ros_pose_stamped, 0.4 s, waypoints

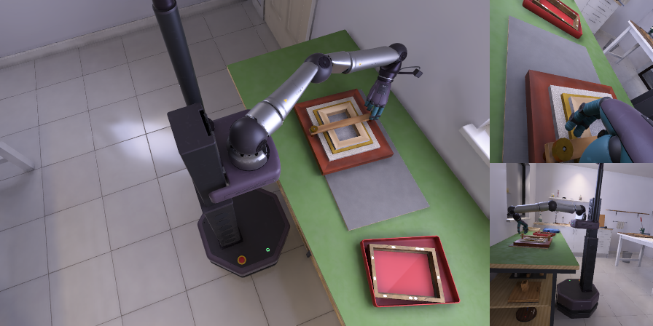R 651 78 924, 0 0 -100, -66 -75 0, 50, tips 15 14 124, 23 79 125, 6 79 125, -10 41 65, -22 39 59. Base. Camera -83 -459 1989, 12 43 -90, 94 -35 -4
pose: {position: {x: 0.6509, y: 0.0778, z: 0.9245}, orientation: {x: 0.935, y: -0.355, z: -0.002, w: 0.000}}
gripper: {position: 0.0503}
thumb: {thumb_x: 0.0147, thumb_y: 0.0141, thumb_z: 0.1240}
index: {index_x: 0.0235, index_y: 0.0794, index_z: 0.1252}
middle: {middle_x: 0.0064, middle_y: 0.0792, middle_z: 0.1251}
ring: {ring_x: -0.0099, ring_y: 0.0408, ring_z: 0.0649}
little: {little_x: -0.0219, little_y: 0.0393, little_z: 0.0592}
base: {forward: 0.0000, left: 0.0000, turn_left: 0.000}

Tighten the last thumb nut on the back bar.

pose: {position: {x: 0.6195, y: 0.0815, z: 0.9840}, orientation: {x: 0.946, y: -0.316, z: 0.069, w: 0.024}}
gripper: {position: 0.0505}
thumb: {thumb_x: 0.0143, thumb_y: 0.0139, thumb_z: 0.1239}
index: {index_x: 0.0236, index_y: 0.0794, index_z: 0.1250}
middle: {middle_x: 0.0065, middle_y: 0.0799, middle_z: 0.1253}
ring: {ring_x: -0.0099, ring_y: 0.0403, ring_z: 0.0663}
little: {little_x: -0.0208, little_y: 0.0389, little_z: 0.0598}
